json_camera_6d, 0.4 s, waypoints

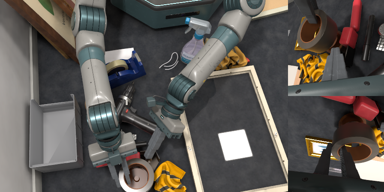R -66 264 911, 16 80 58, 95 -28 12, 21. L 17 197 981, -39 84 37, -45 -52 72, 0. Camera 1050, 0 -39 -92
{"right": {"position": [-0.066, 0.264, 0.911], "rotation": [-0.264, -0.531, 0.805, 0.951, -0.283, 0.125], "gripper": 0.021}, "left": {"position": [0.017, 0.197, 0.981], "rotation": [-0.804, -0.116, -0.583, -0.449, -0.524, 0.724], "gripper": 0.000}}

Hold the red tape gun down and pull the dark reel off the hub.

{"right": {"position": [-0.066, 0.262, 0.907], "rotation": [-0.265, -0.529, 0.807, 0.949, -0.290, 0.121], "gripper": 0.000}, "left": {"position": [0.017, 0.196, 0.980], "rotation": [-0.811, -0.094, -0.578, -0.446, -0.541, 0.714], "gripper": 0.000}}
